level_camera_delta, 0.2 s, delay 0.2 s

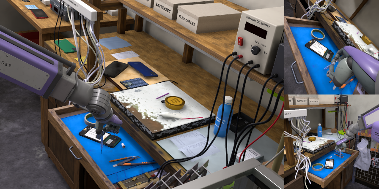R -57 854 1211, -11 99 -2, 46 7 89, 0, tips 18 39 103, 19 55 103, 7 33 70, -8 29 64, -17 31 57. Camera 934, 5 48 88, 99 -10 0

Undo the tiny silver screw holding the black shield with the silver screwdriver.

R503477533501530500500t503519487i504485489m500500500r500500498l501500501
